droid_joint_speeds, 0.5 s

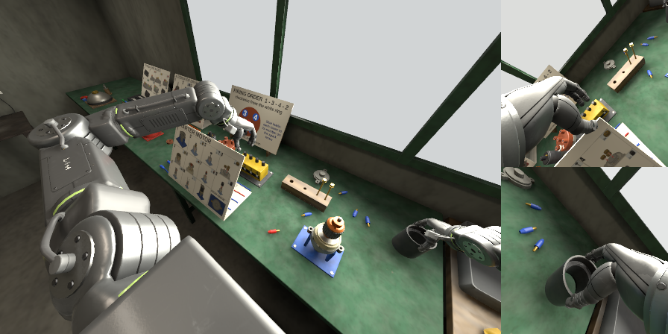R joints 88 38 -120 74 69 -28 45, 651 -234 108, 0 0 -100, 98 19 0, 74, tips 13 -2 105, 20 86 105, 5 84 106, -8 36 47, -18 35 43. L joints 121 90 -113 123 79 -63 25, 455 357 317, 0 0 -100, -98 18 0, 36, tips 12 -15 104, 20 -64 105, 5 -64 105, -9 -34 56, -17 -33 50. Torso joints 751. Base. Camera 119 52 664, 54 45 -71, 64 -77 0

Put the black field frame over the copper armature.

[0.34, 0.12, 0.01, 0.48, -0.05, -0.31, 0.21, 0.27, 0.000, 0.000, 0.000, 0.000, 0.000, 0.000, 0.000, 0.000, 0.000, 0.000, 0.000, 0.000, 0.000, 0.000, 0.000, 0.01, 0.00, 0.01, 0.00, 0.01, -0.01, 0.00, 0.55, 0.000, 0.000, 0.000, 0.000, 0.000, 0.000, 0.000, 0.000, 0.000, 0.000, 0.000, 0.000, 0.000, 0.000, 0.000, -0.004, 0.000, 0.000, 0.000]
